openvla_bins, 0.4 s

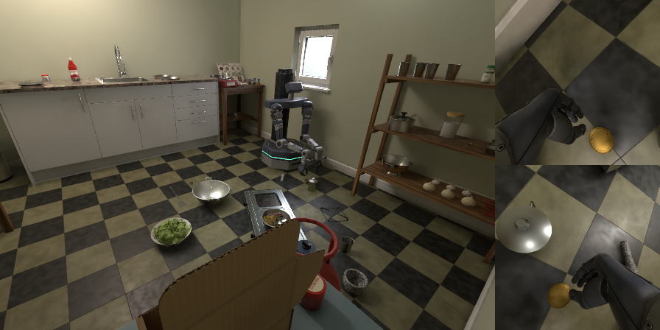R 611 97 2439, 48 67 57, -74 66 -15, 10, tips 15 34 125, 21 59 125, 4 59 125, -13 60 122, -28 62 109. L 737 71 2501, -48 88 9, -74 -35 -57, 10, tips 15 -34 125, 21 -59 125, 4 -59 125, -13 -60 122, -28 -62 109. Base. Camera 1241, 3 -90 -44

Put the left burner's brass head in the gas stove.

129 151 138 126 131 130 27 128 128 128 128 128 128 128 128 128 128 128 128 128 128 128 116 153 130 128 132 130 27 128 128 128 128 128 128 128 128 128 128 128 128 128 128 128 128 128 128
